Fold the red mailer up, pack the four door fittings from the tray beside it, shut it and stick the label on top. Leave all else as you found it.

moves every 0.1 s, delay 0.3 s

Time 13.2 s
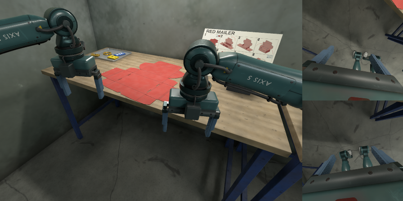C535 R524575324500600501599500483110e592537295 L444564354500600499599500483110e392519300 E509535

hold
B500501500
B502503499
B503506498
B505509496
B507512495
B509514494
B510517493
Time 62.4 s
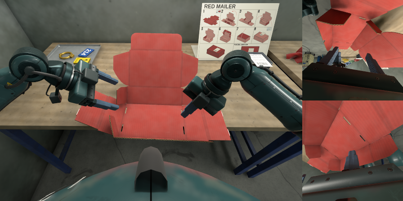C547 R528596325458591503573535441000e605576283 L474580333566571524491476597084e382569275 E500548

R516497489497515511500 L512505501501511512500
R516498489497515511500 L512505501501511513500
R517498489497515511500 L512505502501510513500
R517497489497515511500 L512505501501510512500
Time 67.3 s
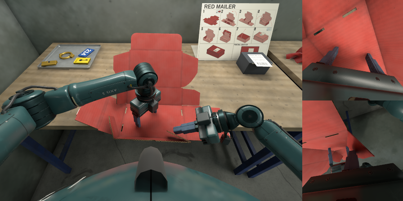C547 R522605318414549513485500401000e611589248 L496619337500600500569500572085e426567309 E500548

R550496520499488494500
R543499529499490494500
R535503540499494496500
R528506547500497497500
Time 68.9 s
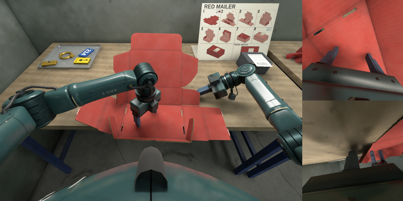C547 R548615369418557505494501400000e592580291 L496619337500600500569500572085e426567309 E500548

hold
R500501501
R500502502
hold
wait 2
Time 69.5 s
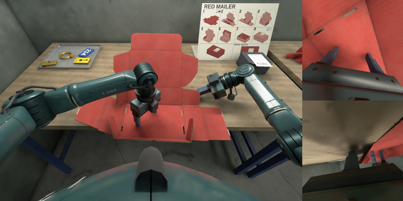C547 R548615369418557506493501400000e592580291 L496619337500600500569500572085e426567309 E500548

R504493490
R506485480
R503482475500500501500
R496482475500500503500
R490484476499500504500
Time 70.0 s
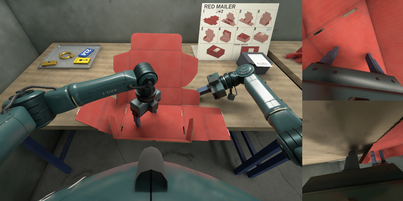C547 R549613366418557506493501400000e596581286 L496619337500600500569500572085e426567309 E500548

R485486478499501503500
R479488482500503503500
R475490485500504503500
R472493491500506503500
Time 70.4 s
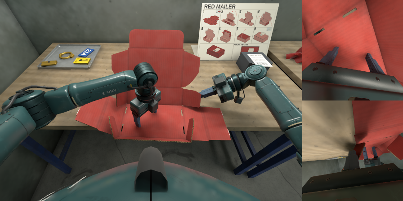C547 R546606356417555506493500400000e602584277 L496619337500600500569500572085e426567309 E500548

R470497497500507503500
R469502504500507504500
R470506510501507504500
R474511515501507503500
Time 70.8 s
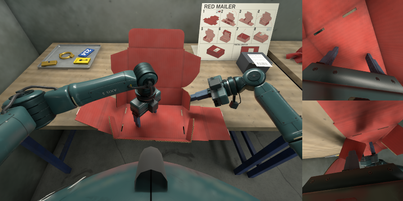C547 R535602351415552513485501401000e602588272 L496619337500600500569500572085e426567309 E500548

R479513517500505502500
R488510512500503501500
R498502503500501500500
R515492487500497498500
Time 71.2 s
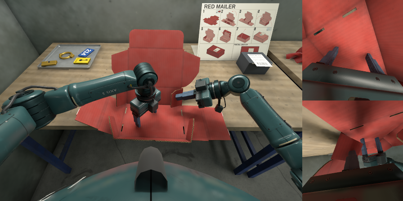C547 R523605355415547522475500403000e595592274 L496619337500600500569500572085e426567309 E500548

R529485474499494498500
R538486470
R540491469500501500500
R542494470500504501500
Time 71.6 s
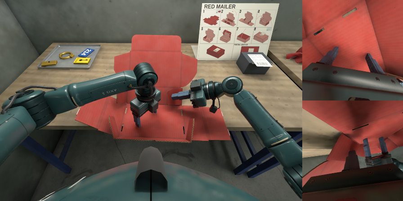C547 R525603353415548521476501403000e600591271 L496619337500600500569500572085e426567309 E500548

R539494472500503501500
R524490481499500495500
R507486490498498488500
R499483495497497484500
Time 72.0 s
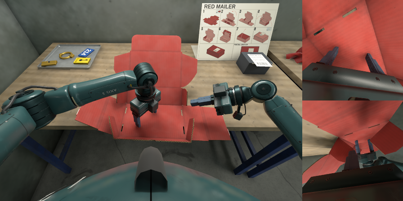C547 R543599340415548523474500403000e612586255 L496619337500600500569500572085e426567309 E500548

R498483495497496484500
R499483495497496484500 L500508500
R499485495497497485500
R500491498499498491500
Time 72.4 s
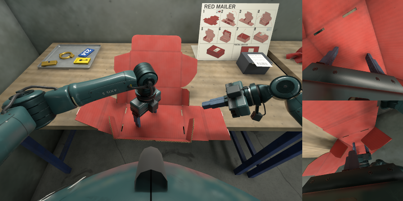C547 R546593335424563519477502403000e617578259 L496619337500600500569500572085e426567309 E500548

R500497500500499497500
hold
hold
hold
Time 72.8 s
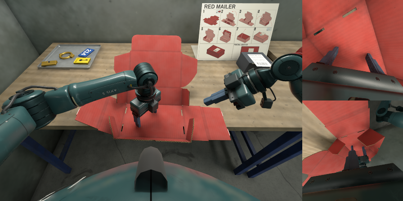C547 R546588333436575515481503402000e618574265 L496619337500600500569500572085e426567309 E500548

R498501502499499496540 L500486500501500500460
R495501504498498492540 L500464499501500499460
R494499504498498490540 L500448500501500499460
R494500503499498489540 L497447499501500499460e495470509
R495500503499498489540 L488451497502500497467e485477503
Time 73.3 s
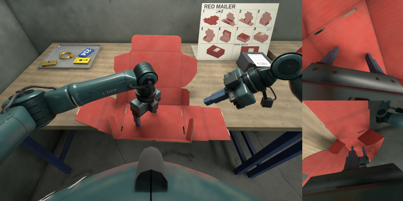C547 R545588333438578513482503402003e616574269 L496615336499600500569500572075e425563310 E500548

R495500504498498490540 L477457495503500494500e471487495
R494500504498499490540 L465469492504501492500e457496486
R494500503499499490540 L457479491505501490500
R494500503499498490540 L453486490506501489500
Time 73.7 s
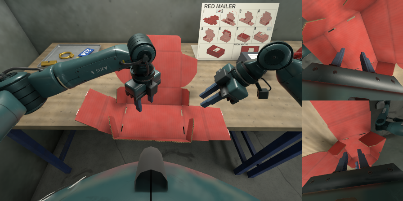C547 R543588335451587510486503401039e612572278 L492593336503600503569496572039e418555311 E500548

R495500503499498490540 L453488490506501489500
R495500504498498490540 L453489490506501489500
R495499504498498490500e489487519 L453488490506501489500
R494499503499498489500e492481518 L452488490506501489500
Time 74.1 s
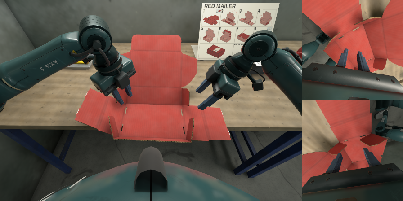C547 R540588336464593506488502401075e607570286 L474584332519598511568479570028e394554298 E500548

R495500503499498490500e493480517 L452488490506501488500
R495502503498498490500e492482516 L452491492506501488500
R495505503498498491500e492484514 L454496495507502487500
R496510502499499494500e496488508 L460508501508502485500
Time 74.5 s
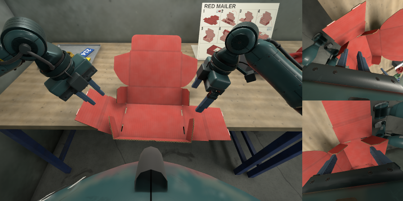C547 R538587338479598503491502400110e603564293 L454579328535592519564462567028e373550273 E500548

R497514501e500497501 L467520509508502485500
R499514501498500500500 L477532517508501485500
R500512500496500501500 L485540521508501486500
R499508496 L489544523508501487500
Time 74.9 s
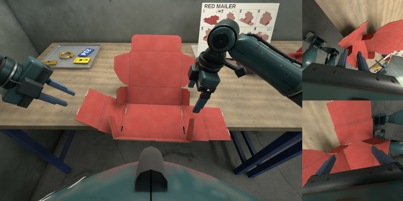C547 R536590339490599501494500400110e601559297 L435579327554580527555442560028e364538248 E500548

R499505491498500500500 L492543523508501487500
R500505489497500500500 L500540520507501489500
R500505489 L509533516506501492500
R500507493502499500500 L520522510503501495500
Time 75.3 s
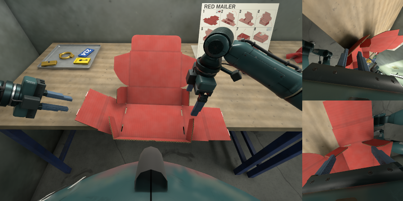C547 R536594338489599498493498400110e601560297 L429596336569563535541426553028e365544250 E500548

R500508497506499500500 L526512506
R500507499504500500500 L518505502
R500505499 L507501501
hold
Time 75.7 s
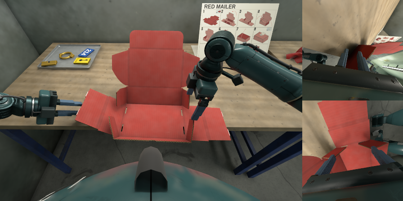C547 R536594335489599499494499400110e602561296 L432608342576553538533418547028e367553254 E500548

hold
R499508498498500500460
R499511497498500500460
R500513497498500500460
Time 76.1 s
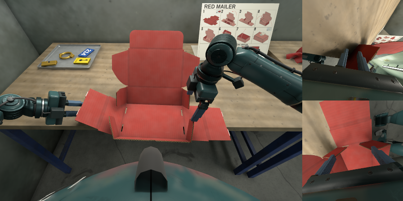C547 R536595335489599503494503400110e603561295 L437609342576553538533418547028e368556256 E500548

R500513497498500499460
R500513498499500499460
R500513498499500500460
R500513498499500500460 L500500500
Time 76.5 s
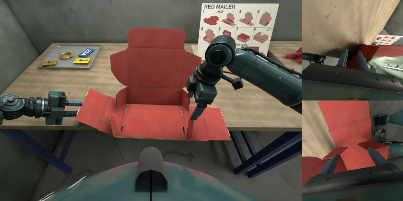C547 R536596335489599502493501400080e603562295 L437609342576553538533418547028e368556256 E500548

R500513498
R500514498
R500514498
hold
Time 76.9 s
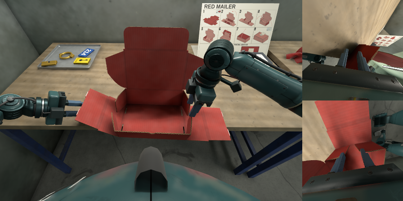C547 R536599334490599501493501400037e603563294 L437609342576553538533418547028e368555256 E500548

hold
L509490499506504502536
L518478497512508503500
L522473495515510503500
